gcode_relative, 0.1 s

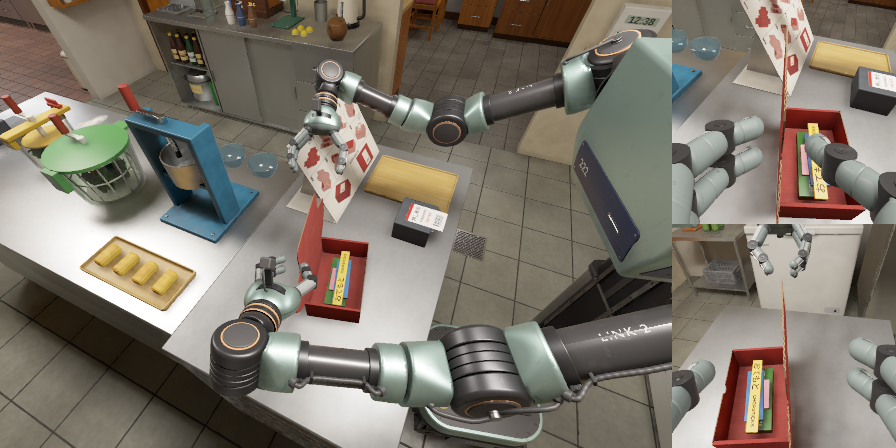R 647 -123 318, -1 88 -47, 100 0 -3, 92, tips 0 -57 146, 12 52 147, -12 52 147. L 646 129 271, -1 -88 -47, -100 0 2, 28, tips 0 23 145, 12 -22 146, -12 -22 147. Base. Camera 501 444 796, 11 -64 -76, -99 -16 -1

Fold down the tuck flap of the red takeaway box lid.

T1 G91 G1 X-0.3 Y-0.1 Z-5.6 A0.0 B0.0 C0.0 S75.7
T1 M100 (thumb) 0.0 2.1 0.1
T1 M100 (index) 0.0 -2.6 0.1
T1 M100 (middle) 0.0 -2.6 0.1
T2 G91 G1 X0.2 Y0.2 Z0.3 A0.0 B0.0 C0.0 S28.0
